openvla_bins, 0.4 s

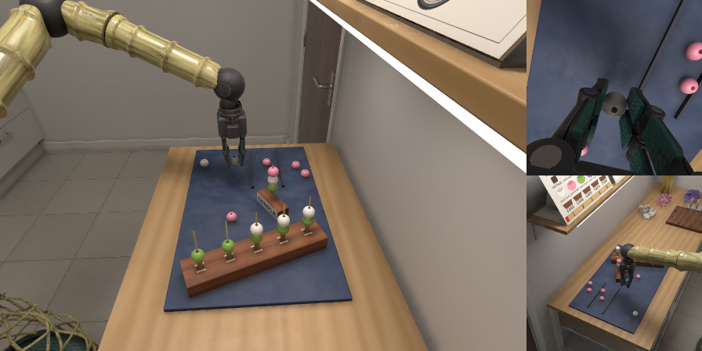R -89 -56 964, 1 80 60, 99 -10 11, 26. Base. Camera 647, 0 -80 -59

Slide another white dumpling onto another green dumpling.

130 145 50 128 128 128 47 128 128 128
